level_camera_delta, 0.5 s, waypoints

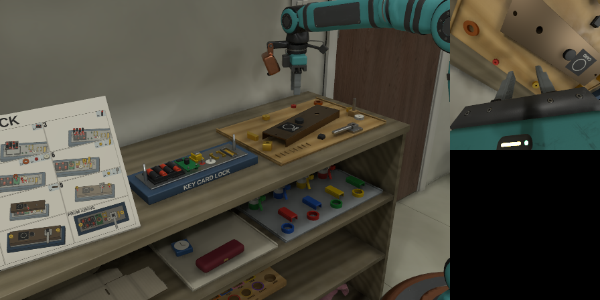R 216 486 1454, 0 100 -1, 4 -1 -100, 43. Base. Camera 592, -2 43 90, 100 4 0

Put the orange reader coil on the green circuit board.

R593522604501521500500 B500500500
